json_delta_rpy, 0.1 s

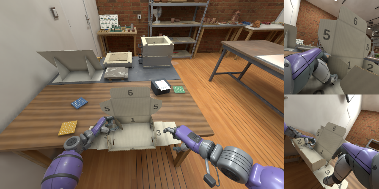R 390 -147 840, 33 37 -87, 78 42 47, 44, tips 15 7 124, 15 87 125, 6 44 74, -10 40 66. L 540 111 761, 23 -82 -52, -88 6 -48, 13, tips 18 -30 124, 15 -72 125, 6 -43 72, -10 -41 64. Base. Head -4 42. Camera 172 -6 1312, 74 -6 -67, -8 -100 0

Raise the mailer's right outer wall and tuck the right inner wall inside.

{"right": {"position": {"x": -13.3, "y": -14.6, "z": -17.4}, "rotation": {"roll": 1.8, "pitch": -3.3, "yaw": 0.9}, "grip": 0.46}, "left": {"grip": 0.17}}
